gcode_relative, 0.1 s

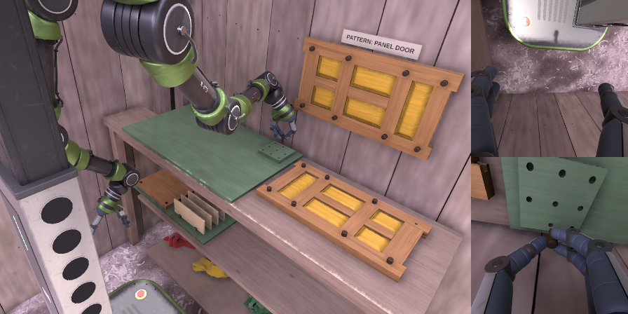R 735 -105 938, 27 3 -96, -25 97 -4, 5, tips 0 -11 145, 12 11 146, -12 11 147. L 109 221 619, -17 0 -98, -98 0 17, 126, tips 0 75 145, 12 -74 147, -12 -74 147. Base. Camera -258 -734 1574, 63 56 -54, 68 -73 5

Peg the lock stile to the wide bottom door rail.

T1 G91 G1 X0.0 Y0.0 Z0.0 A0.0 B0.0 C0.0 S0.0
